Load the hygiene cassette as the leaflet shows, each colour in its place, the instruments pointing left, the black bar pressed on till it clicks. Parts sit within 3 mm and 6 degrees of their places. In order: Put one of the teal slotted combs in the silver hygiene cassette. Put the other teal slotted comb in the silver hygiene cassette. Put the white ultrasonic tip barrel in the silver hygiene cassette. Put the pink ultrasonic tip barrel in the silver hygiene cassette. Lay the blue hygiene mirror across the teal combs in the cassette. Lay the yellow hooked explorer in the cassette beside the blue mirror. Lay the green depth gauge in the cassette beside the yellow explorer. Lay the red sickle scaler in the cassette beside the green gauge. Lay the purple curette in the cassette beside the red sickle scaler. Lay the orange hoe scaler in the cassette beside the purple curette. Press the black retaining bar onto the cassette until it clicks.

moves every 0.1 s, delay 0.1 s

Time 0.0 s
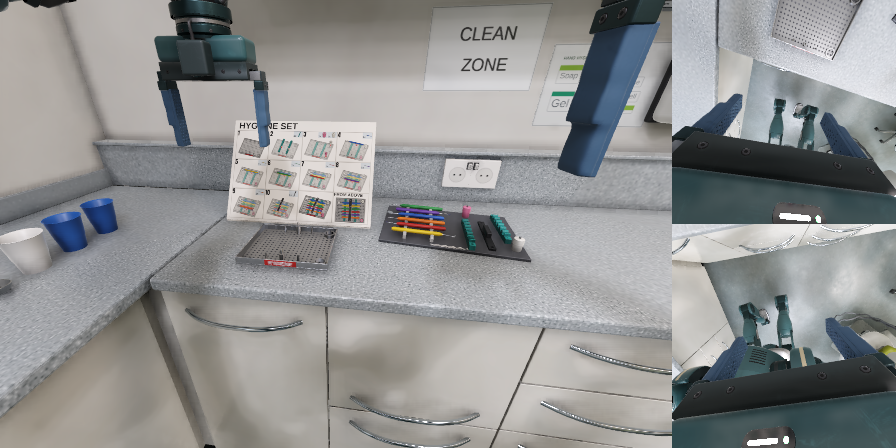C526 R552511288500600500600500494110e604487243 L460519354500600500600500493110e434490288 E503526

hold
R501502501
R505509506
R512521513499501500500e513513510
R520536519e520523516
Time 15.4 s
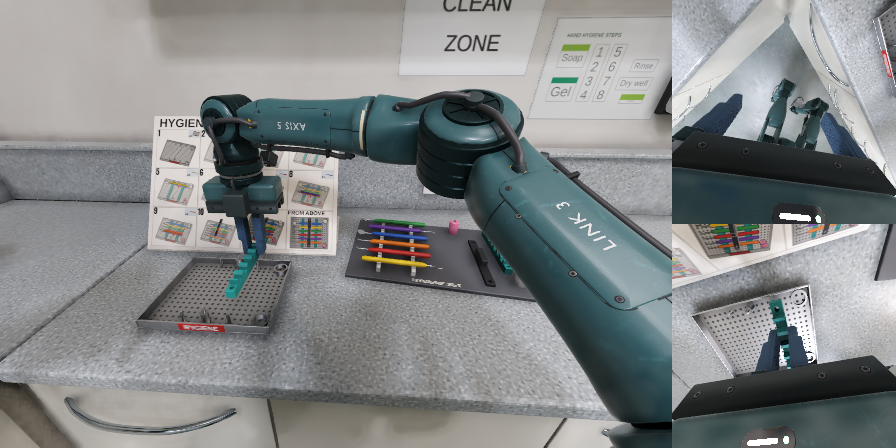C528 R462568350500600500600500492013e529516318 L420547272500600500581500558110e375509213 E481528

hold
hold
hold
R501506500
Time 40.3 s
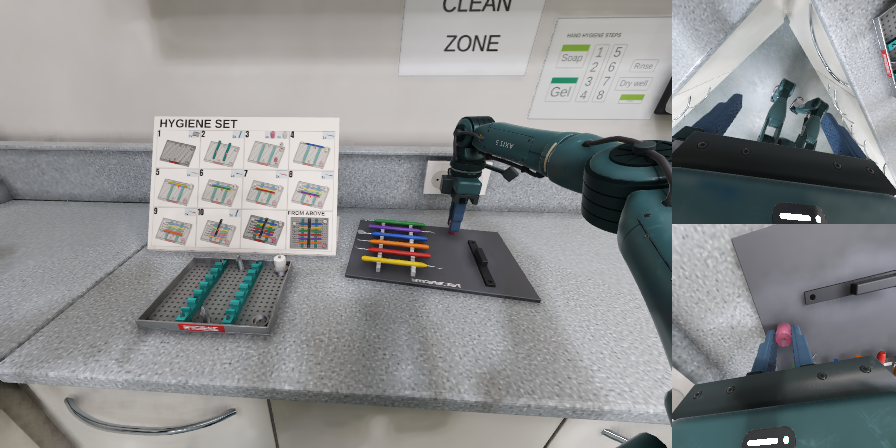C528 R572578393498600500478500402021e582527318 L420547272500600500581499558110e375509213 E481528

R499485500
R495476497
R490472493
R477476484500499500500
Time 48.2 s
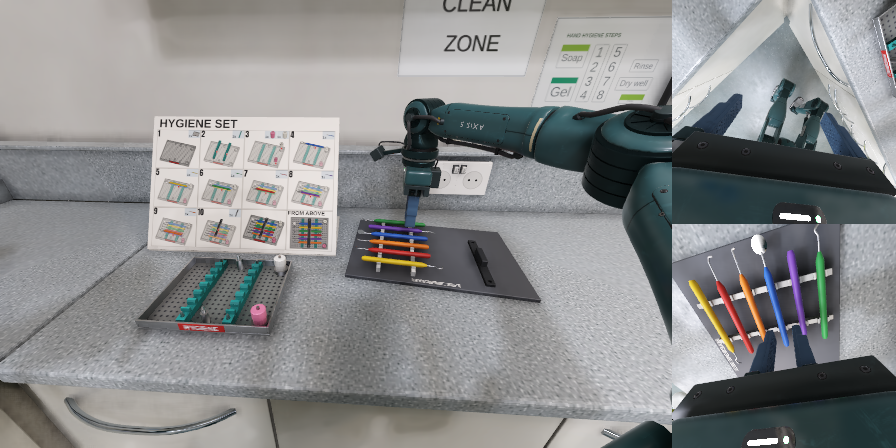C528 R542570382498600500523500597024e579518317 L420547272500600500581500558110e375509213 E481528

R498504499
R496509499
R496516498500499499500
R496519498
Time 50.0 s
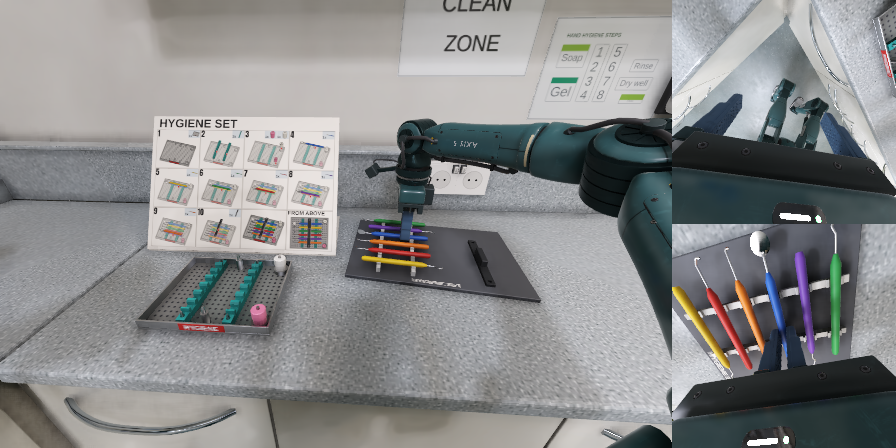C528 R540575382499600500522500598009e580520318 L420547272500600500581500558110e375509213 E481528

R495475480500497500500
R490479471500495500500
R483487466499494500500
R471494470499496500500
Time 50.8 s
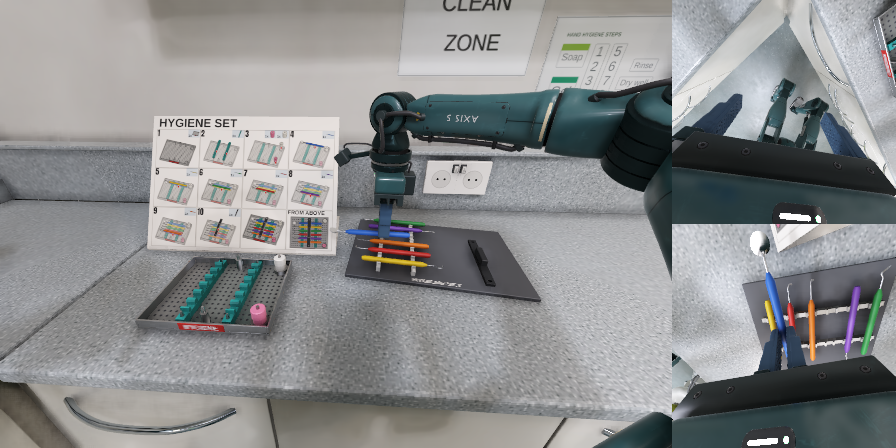C528 R518566363499600500514500599009e573512316 L420547272500600500581500558110e375508213 E481528

R437502489500498501500e451496509
R437503490500498501500
R436503491500498501500
R436503491500498500500
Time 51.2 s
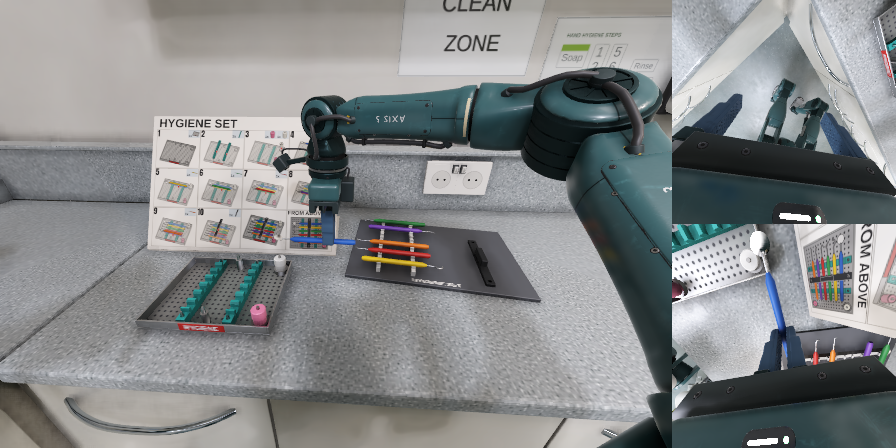C528 R487568358499600499511501599009e551511319 L420547272500600500581500558110e375509213 E481528

R438504491
R443506491501498500500
R451507492
R465506495
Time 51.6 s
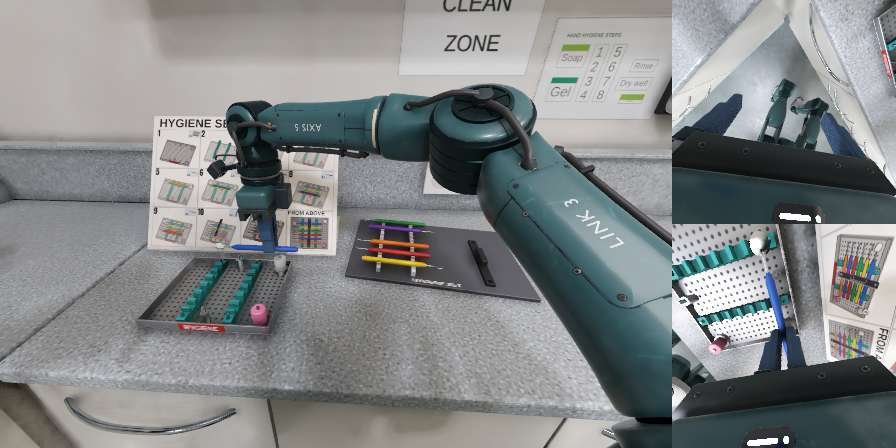C528 R463570355500600499509501600009e528516317 L420547272500600500581500558110e375509213 E481528

R479504498500499501500
R490503499
hold
hold
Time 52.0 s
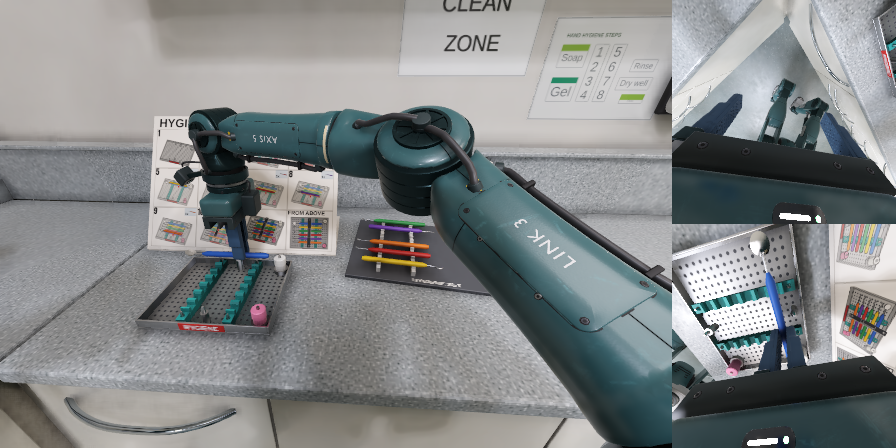C528 R457571354499600499508501600009e522519316 L420547272500600500581500558110e375509213 E481528

hold
R501504501
R501509501
R501513501
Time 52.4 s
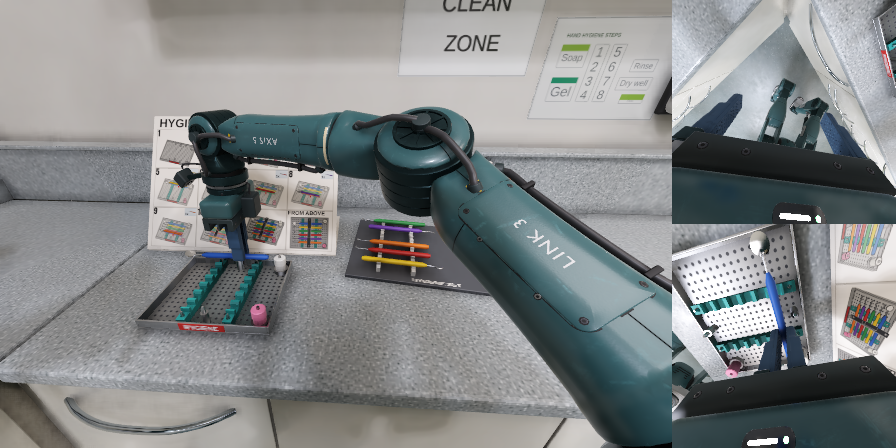C528 R458573355499600499508501600009e522519316 L420547272500600500581499558110e375509213 E481528

R500514500
R500512500
R500508500
R500504500
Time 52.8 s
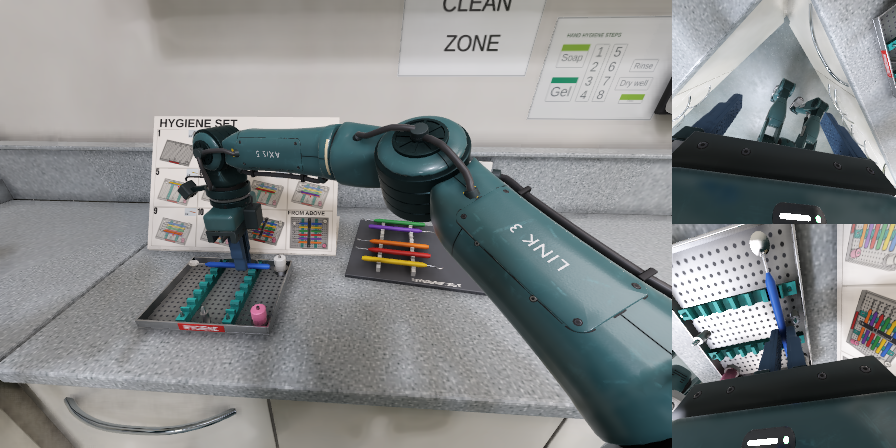C528 R458578355499600499508501600009e523521317 L420547272500600500581499558110e375509213 E481528

hold
hold
R500500500500500500510
R500500500500500500504
hold
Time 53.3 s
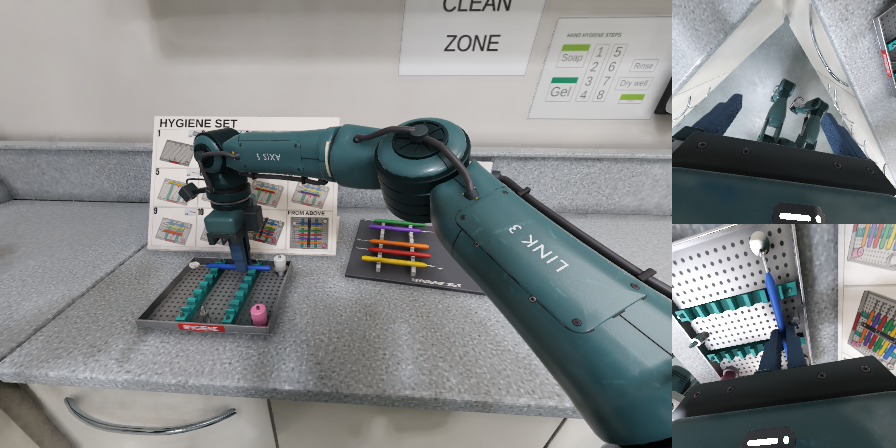C528 R458578355499600499508501600013e523522317 L420547272500600500581499558110e375509213 E481528

hold
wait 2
R500493500
R502486500
R511480501
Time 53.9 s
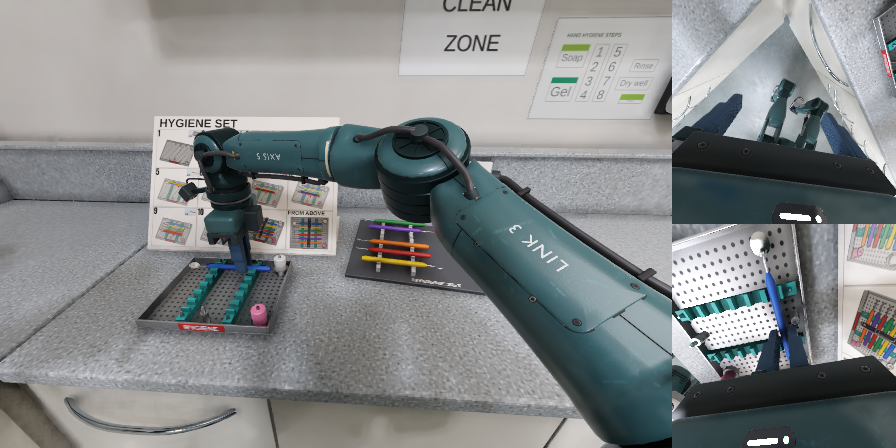C528 R458577355499600499508501600013e523520317 L420547272500600500581500558110e375509213 E481528

R524477502498501500500
R542478503494502501500
R556480503491503501511
R564485503490504501500
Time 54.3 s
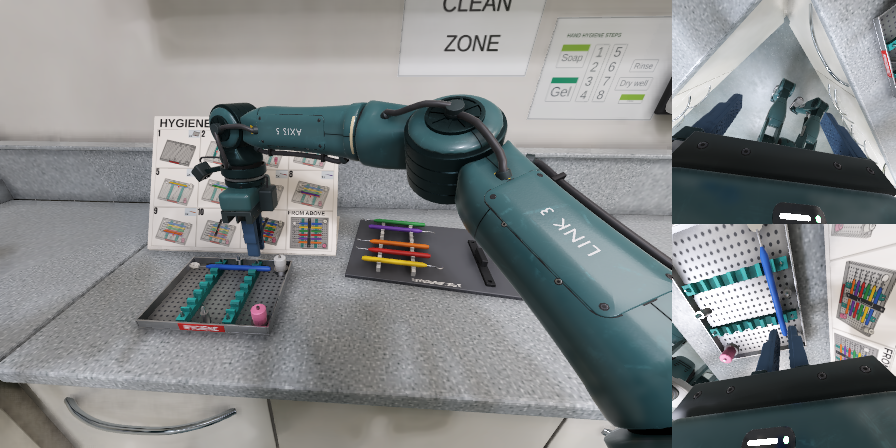C528 R471568355498600494510506599013e538515319 L420547272500600500581499558110e375509213 E481528

R566490502489504501500
R568496502489504501500
R569500502489504501500
R569505502489503501500
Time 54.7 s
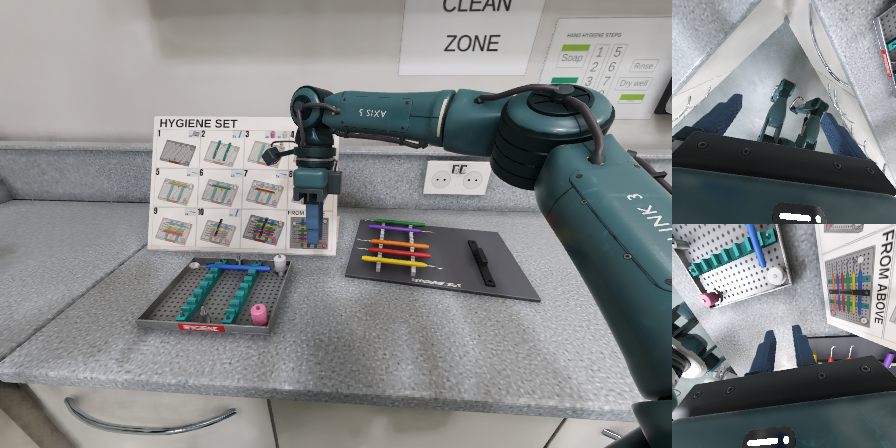C528 R499564356495598480515520597024e563515320 L420547272500600500581499558110e375509213 E481528

R567509503489503501500e546510494
R562512502490503501500e539511493
R554512502492503501500e533512493
R539511502495502501500e523510495
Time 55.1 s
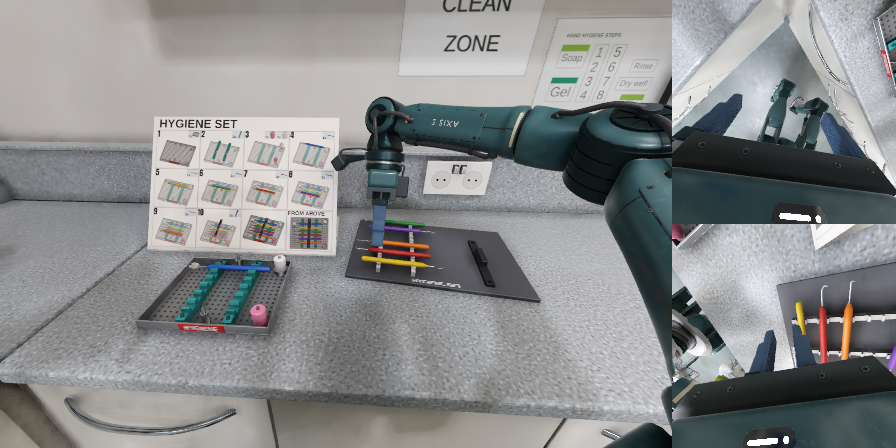C528 R529568357491593465519536591024e580520317 L420547272500600500581499558110e375509213 E481528

R524507502497501500500
R511504500
R504501500
hold
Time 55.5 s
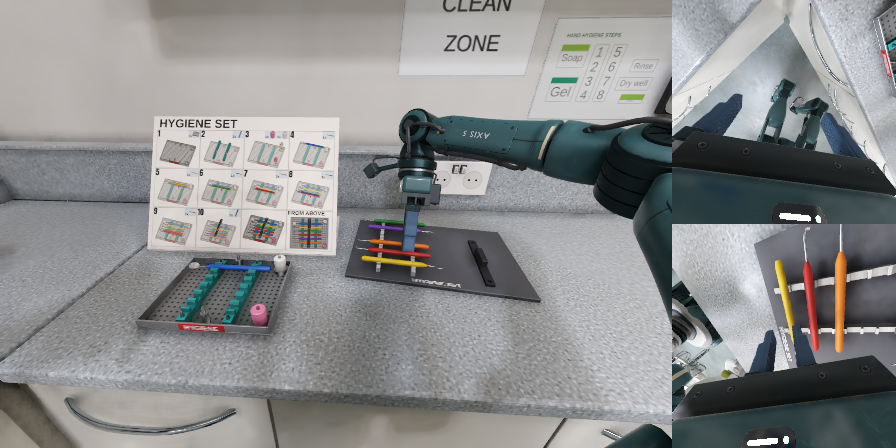C528 R535570357490592463519538590024e584522316 L420547272500600500581499558110e375509213 E481528

hold
R497504500
R496509500
R495514501
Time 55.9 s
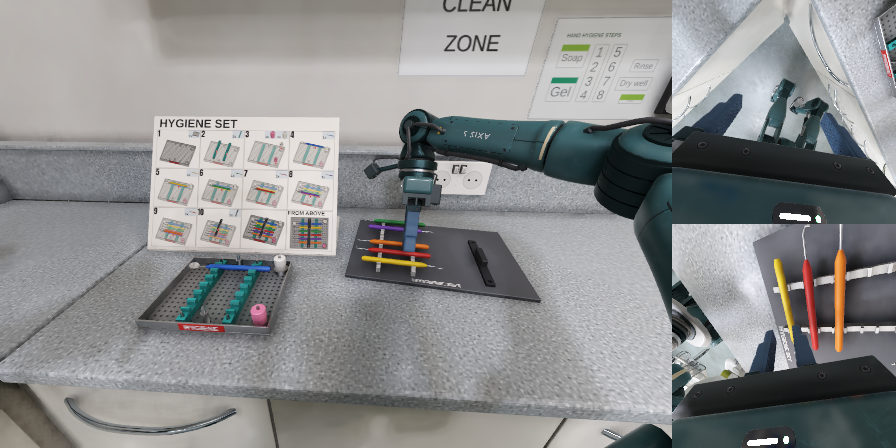C528 R534572357490592463520538590024e583522317 L420547272500600500581499558110e375509213 E481528

R495517501
R497515500
R499510499
R500504500
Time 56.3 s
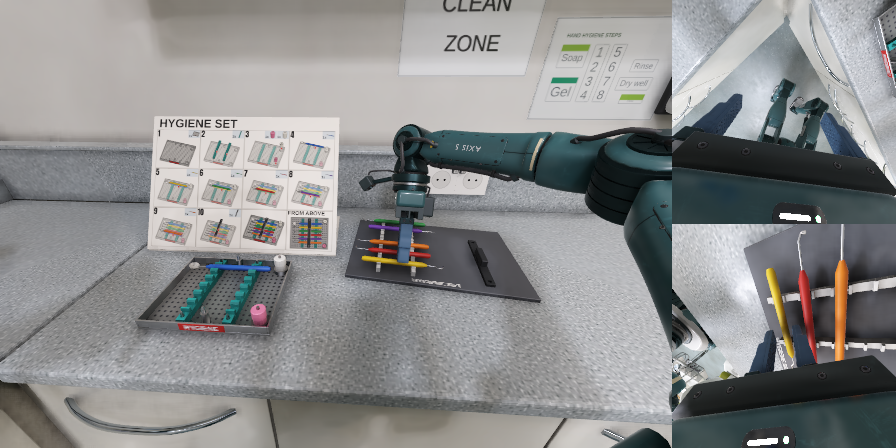C528 R533578357490592463520538590024e583524318 L420547272500600500581500558110e375509213 E481528

hold
hold
R500500500
R500500500500500500476
hold
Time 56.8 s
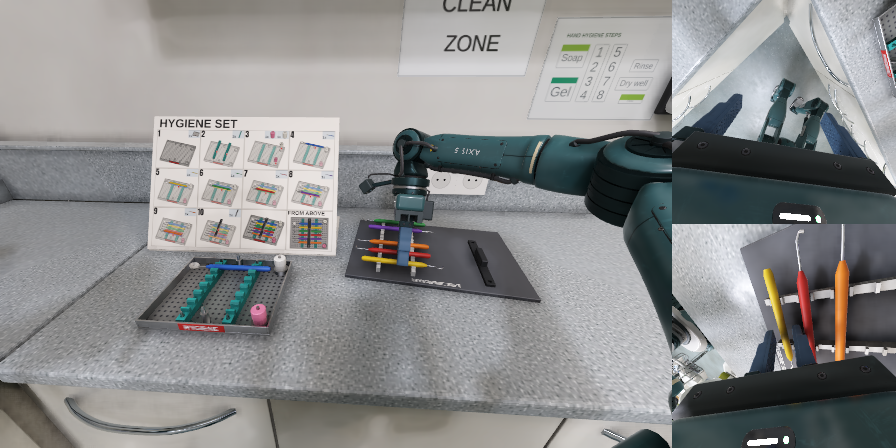C528 R533578357490592463520538590020e583525318 L420547272500600500581500558110e375509213 E481528

hold
hold
hold
hold
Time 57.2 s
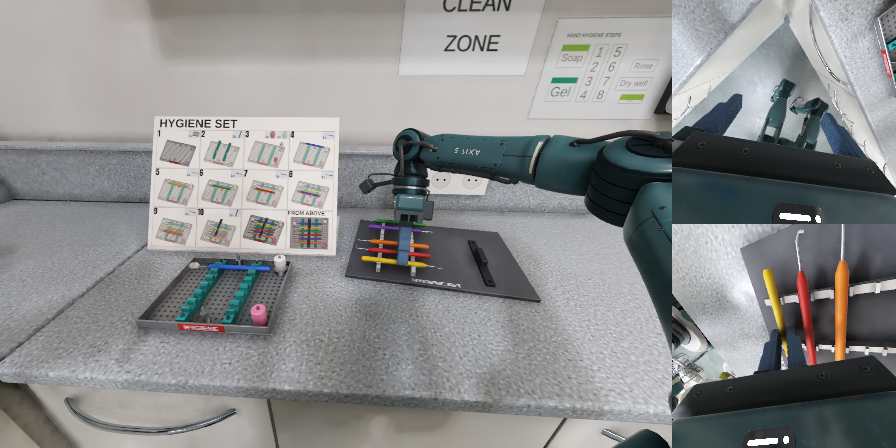C528 R533578357490592463520538590009e583525318 L420547272500600500581500558110e375509213 E481528

R500493500
R499486499500499500500
R496480492500493500500
R493479482500485500500
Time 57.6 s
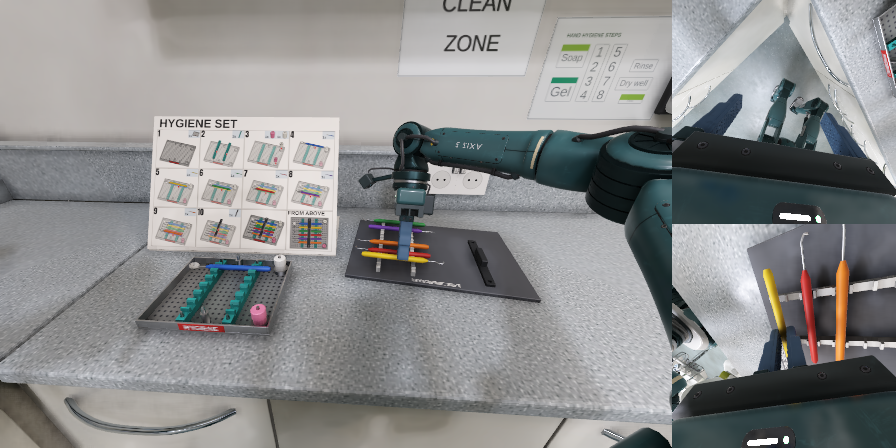C528 R532572355493592463513538592009e582523317 L420547272500600500581500558110e375509213 E481528

R489483470500476500500
R485488460499468500500
R481493452499462500500
R478494447499458500500
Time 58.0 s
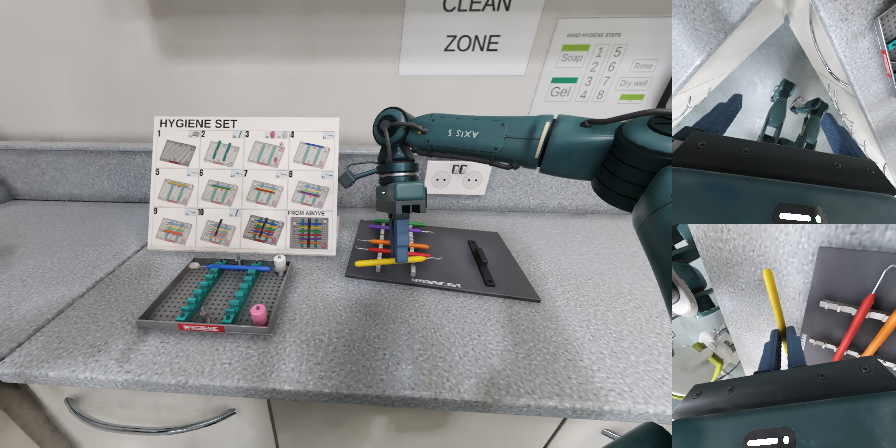C528 R525568337512593464469538587009e582519316 L420547272500600500581500558110e375509213 E481528

R477496444499456500500e484486500
R476497444499455500500
R474497447500455500500
R471497451500455500500
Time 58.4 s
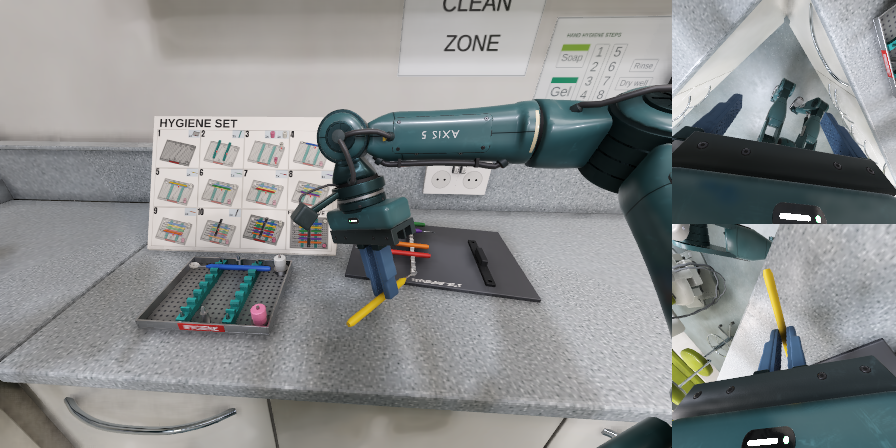C528 R516566317530593477426538556009e573513317 L420547272500600500581500558110e375509213 E481528

R467498457499455500500e456478498
R464499463499456500500e451478495
R460499471499456501500e448487495
R455500480499455501500e448489491
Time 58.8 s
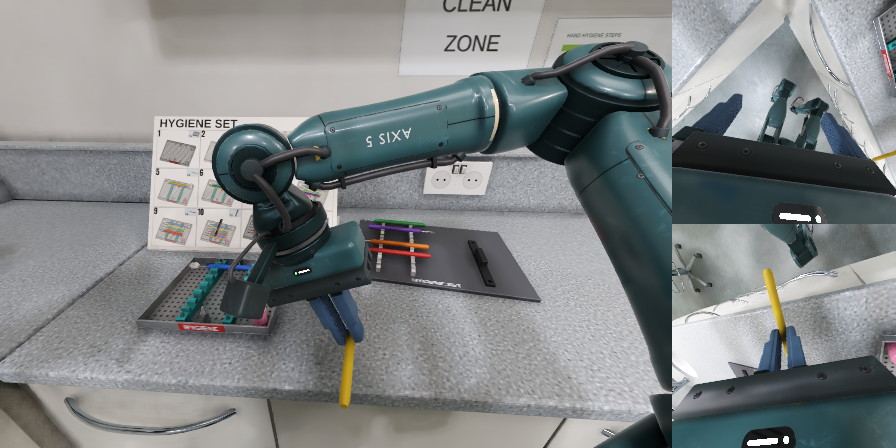C528 R498566300538592504408538490009e552505316 L420547272500600500581500558110e375509213 E481528

R451500495500455501500e451490488
R447500509500456501500e457498491
R448502527500458501500
R450503542500460501500
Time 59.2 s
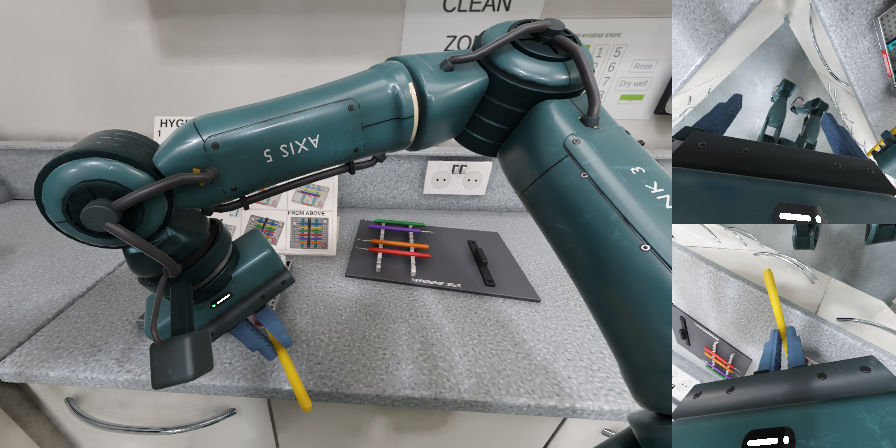C528 R477566307528593525432538437009e534505313 L420547272500600500581500558110e375509213 E481528

R456503553500464501500
R462503559500469501500
R465504561501472501500
R467505561501474501500
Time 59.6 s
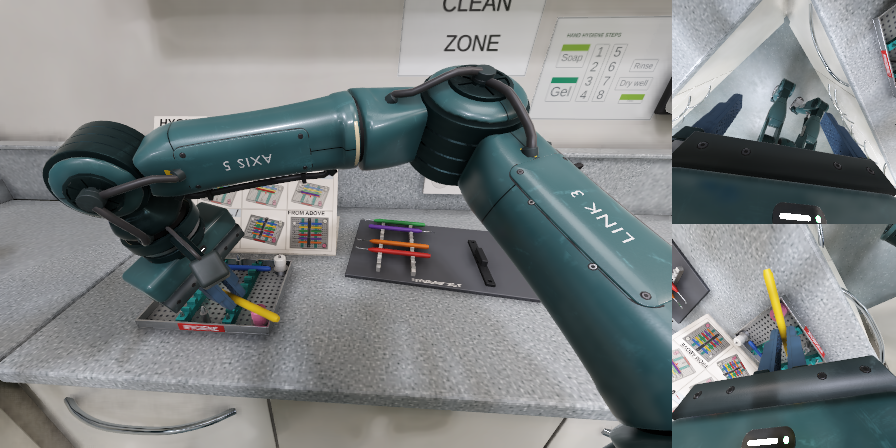C528 R460567330514593535466537414009e528512315 L420547272500600500581500558110e375509213 E481528

R470508557501476501500
R475509551501479501500
R482508537501485501500
R489507523501491501500
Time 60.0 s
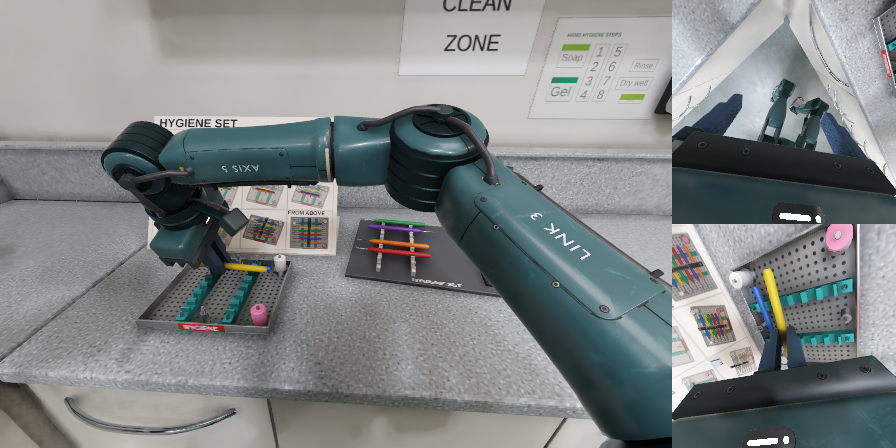C528 R451571348503593537490537408009e523519317 L420547272500600500581500558110e375509213 E481528

R496504512
hold
R501500501500500500500
hold
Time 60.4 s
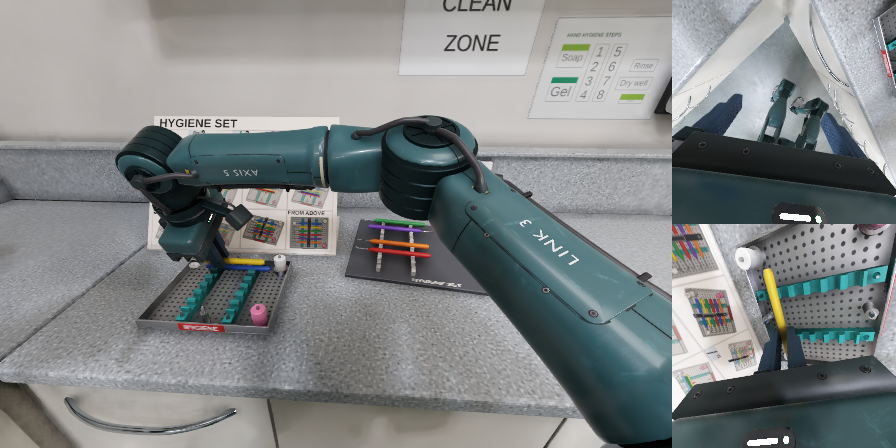C528 R450571350502593538492538408009e523521317 L420547272500600500581500558110e375509213 E481528

hold
R500505500
R500510500
R500514500
R501514500
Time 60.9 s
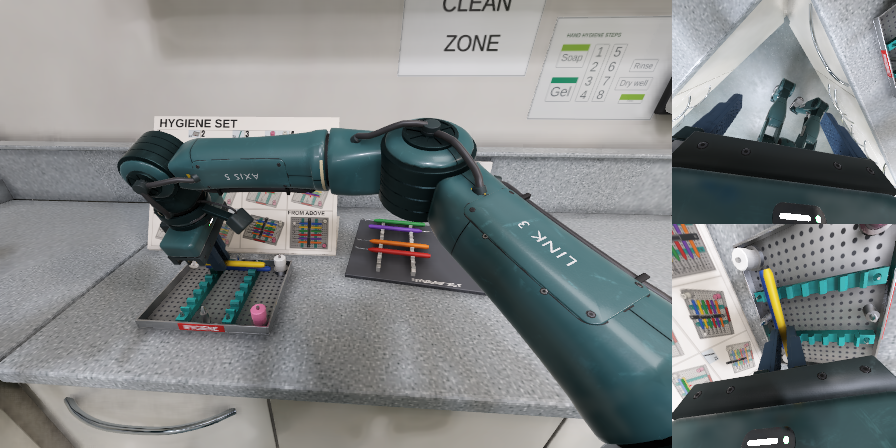C528 R450574350502593538492538408009e523522318 L420547272500600500581499558110e375509213 E481528

R501512500
R500509501
hold
hold
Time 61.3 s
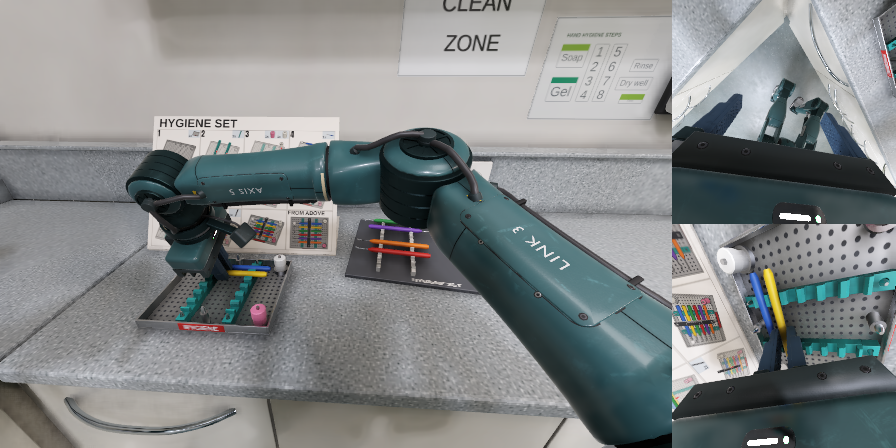C528 R450579350502593538492538408009e523524318 L420547272500600500581499558110e375509213 E481528

hold
hold
R500500500500500500510
R500500500500500500503
hold
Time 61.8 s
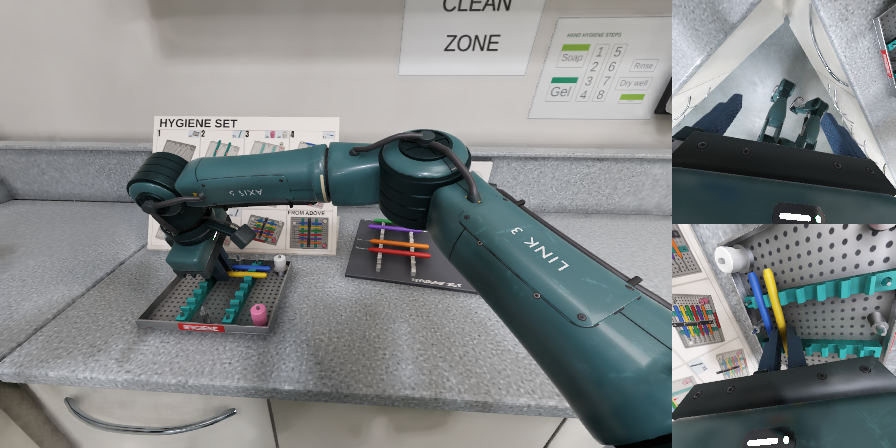C528 R450579350502593538492538408018e523524318 L420547272500600500581499558110e375509213 E481528

hold
hold
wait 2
R500494497
R501488495
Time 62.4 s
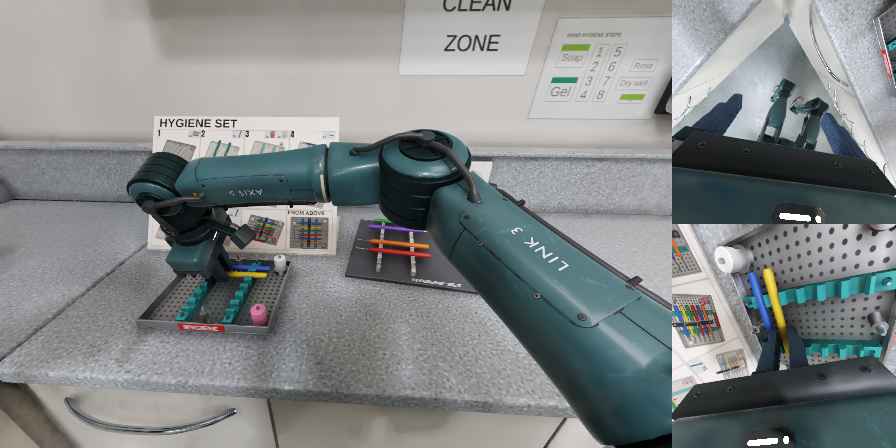C528 R450578350502593538492538408012e523524318 L420547272500600500581500558110e375509213 E481528

R507481497
R515479501
R528481507
R539486513499501500512e537488507
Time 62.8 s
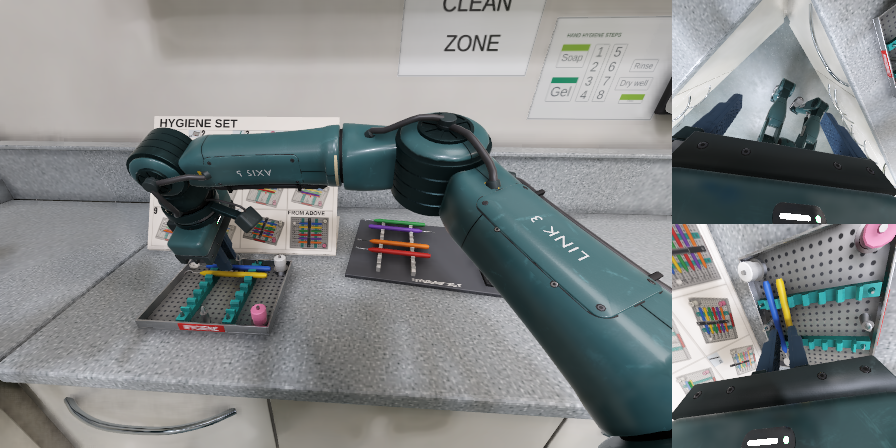C528 R459569351502592538492538408013e530519319 L420547272500600500581499558110e375509213 E481528

R551490518
R559493520
R562495522500501499500
R563496523
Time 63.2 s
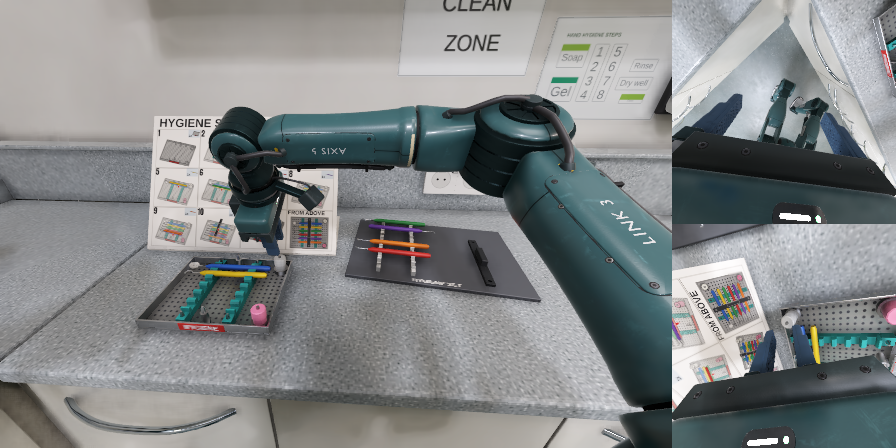C528 R484566359503593538491538408024e552516322 L420547272500600500581499558110e375509213 E481528

R561497525
R560498528499502500500
R559499532
R557500535500502500500e536506492
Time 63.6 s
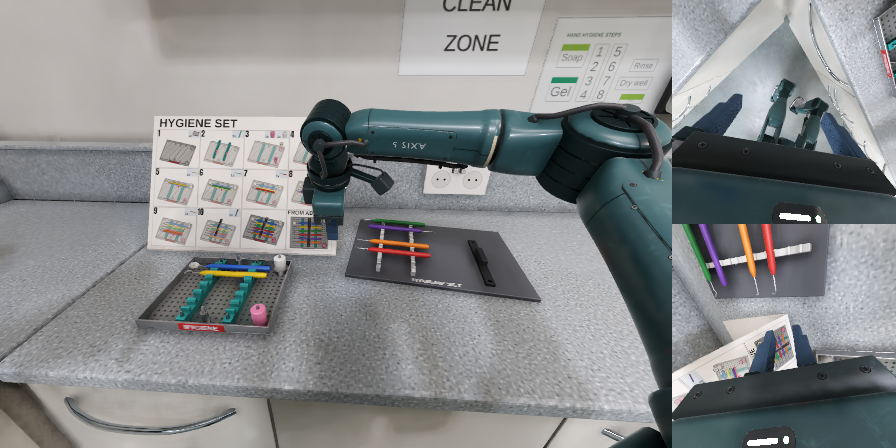C528 R510565371503593537489537408024e573520320 L420547272500600500581499558110e375509213 E481528

R554501539500503499500
R550501541500504499500
R545502540500504500500
R539503538501504500500
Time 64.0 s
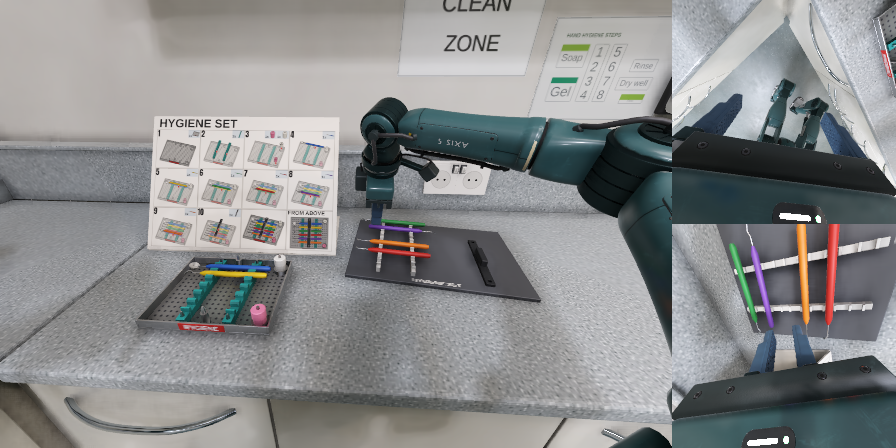C528 R530566388505593537484537408024e582523317 L420547272500600500581499558110e375509213 E481528

R527505533501504500500
R515508527501504500500
R507509521501503500500
R503509516
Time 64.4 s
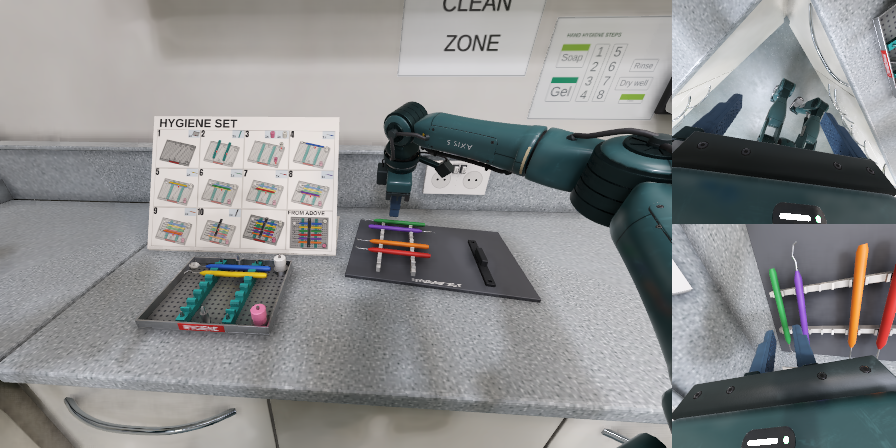C528 R537569399506593537480538410024e580526319 L420547272500600500581499558110e375509213 E481528

R502505509500501500500
hold
hold
hold
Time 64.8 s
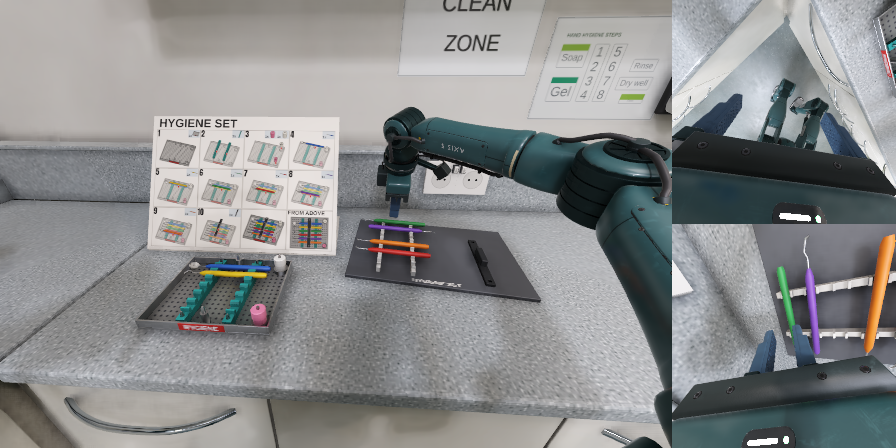C528 R537570400507593537479537410024e578527320 L420547272500600500581499558110e375509213 E481528

hold
R500509500
R500518500
R500521500500500499500
R499517499
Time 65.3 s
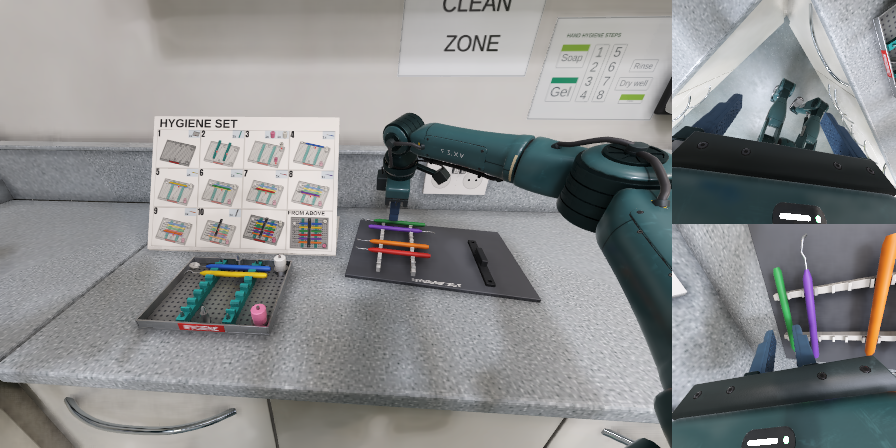C528 R537576400507593537479538410024e579529321 L420547272500600500581500558110e375509213 E481528

R499509499
R500503500
hold
hold
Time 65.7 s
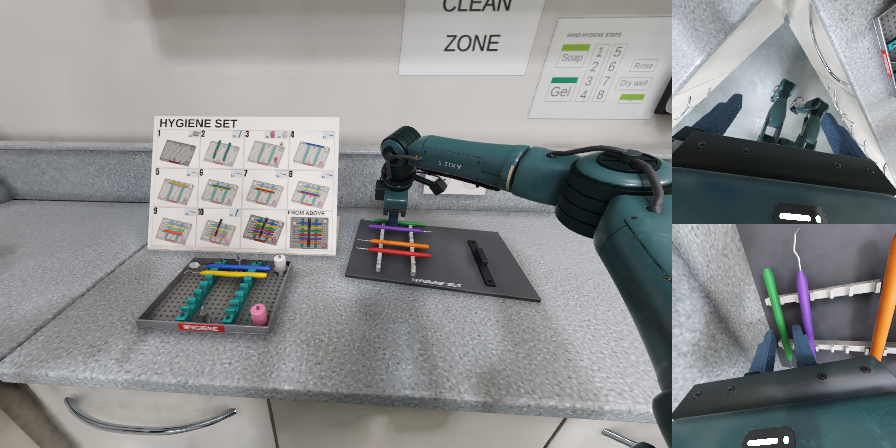C528 R537578400507593537479538410024e579530321 L420547272500600500581500558110e375509213 E481528

hold
hold
hold
R500500499
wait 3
R500500500500500500476
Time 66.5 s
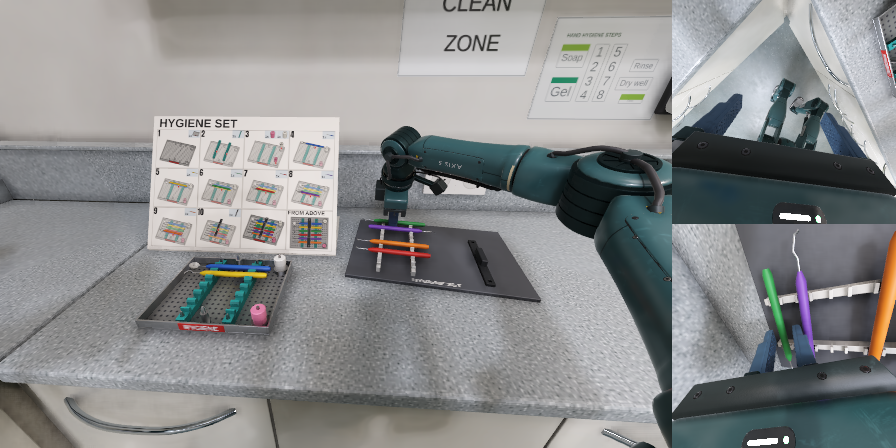C528 R537578400507593537480538410024e579530321 L420547272500600500581499558110e375509213 E481528

hold
hold
hold
hold
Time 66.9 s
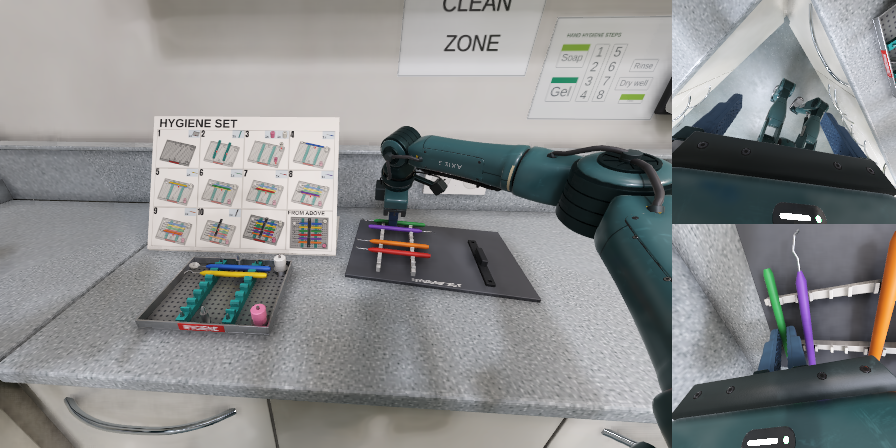C528 R537578400507593537479538410009e579530321 L420547272500600500581500558110e375509213 E481528

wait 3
R500493500
R500486498
R499479490
R498477478
R497480461e523486486
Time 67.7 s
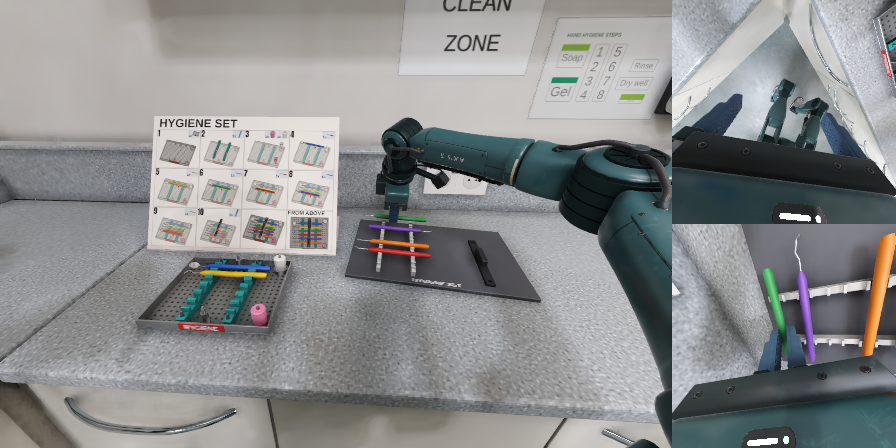C528 R537572397507593537480538410009e582527319 L420547272500600500581500558110e375509213 E481528

R493485448500499501500
R484491443499497500500
R473495445499496500500
R459498453499495500500
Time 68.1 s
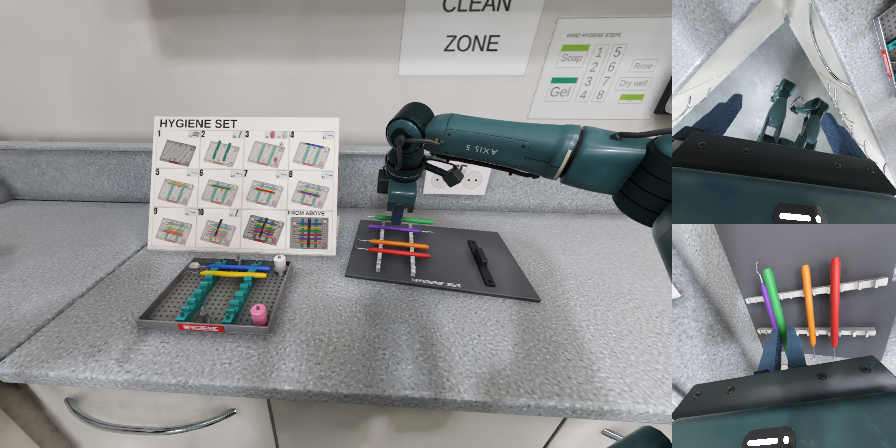C528 R530566373506592538483539409009e590523313 L420547272500600500581500558110e375509213 E481528

R450500461499495500500
R443501468499496500500e463487512
R440502474499497500500e455486512
R438502479500497500500
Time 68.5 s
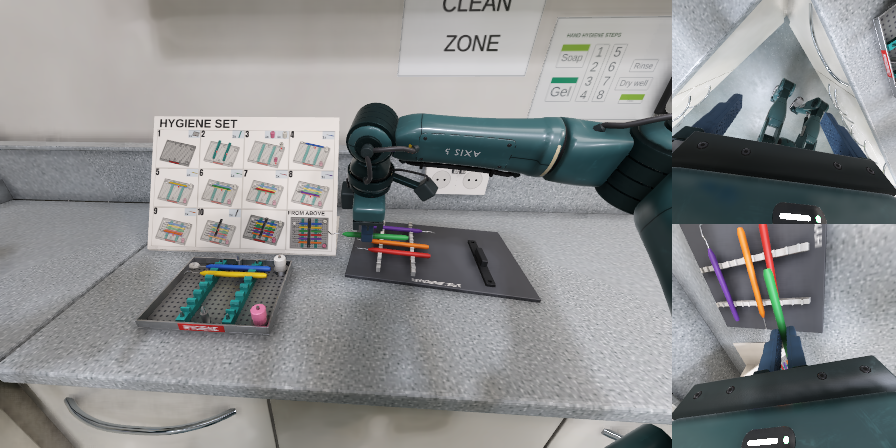C528 R510566360504592538488538408009e576518318 L420547272500600500581500558110e375509213 E481528

R437502482
R437503483500499501500
R437503484500499501500
R438504486
